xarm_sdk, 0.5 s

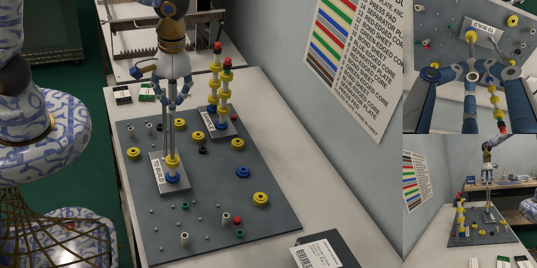R 439 -134 315, 0 0 -100, 13 99 0, 12, tips 0 -10 146, 14 7 146, -13 8 146. Base. Camera 313 -898 913, 19 72 -67, 97 -22 4
arm.set_servo_cartesian([439.1, -134.2, 314.6, -180.0, 0.1, 172.6])
arm.set_gripper_position(71)
arm.move_thumb(0.0, -10.4, 145.9)
arm.move_index(13.9, 7.5, 146.2)
arm.move_middle(-13.3, 8.1, 145.9)
base.move(0.0, 0.0, 0.0)

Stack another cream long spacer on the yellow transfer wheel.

arm.set_servo_cartesian([439.2, -134.2, 307.0, -179.9, 0.1, 172.6])
arm.set_gripper_position(0)
arm.move_thumb(0.0, -2.4, 141.9)
arm.move_index(-1.0, 1.3, 138.2)
arm.move_middle(0.0, 1.3, 139.0)
